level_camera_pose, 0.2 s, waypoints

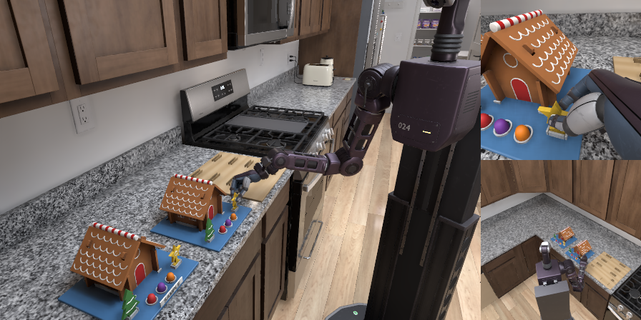R -24 575 964, -33 72 -61, -90 -3 44, 0, tips 13 33 104, 13 48 105, 6 38 53, -9 36 47, -18 35 42. Base. Camera 1544, -1 41 91, 100 1 0
R494644491467572439410497544000t500500500i500500500m500500500r500500500l500500500 B500500500

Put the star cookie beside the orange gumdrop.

R494644491469575441410497544000t502512496i502489496m500499501
